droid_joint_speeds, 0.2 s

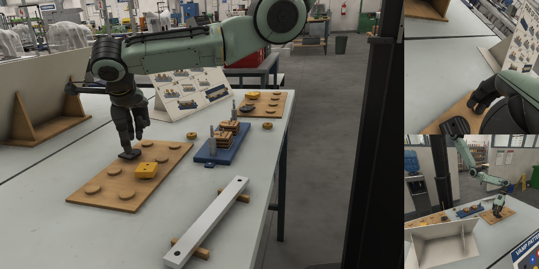R joints 31 29 58 -37 -89 94, 518 -406 61, 0 0 -100, -55 -84 0, 70, tips 19 12 149, 31 101 150, 8 101 149, -13 48 80. Torso joints 830. Base. Camera 748 337 368, -48 -79 -38, -84 54 -7

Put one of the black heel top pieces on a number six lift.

[0.00, 0.01, -0.03, 0.00, 0.01, 0.01, 0.39, 0.000, 0.000, 0.000, 0.000, 0.000, 0.000, 0.000, 0.000, 0.000, 0.000, 0.000, 0.000, 0.000, 0.000, 0.000, 0.00]
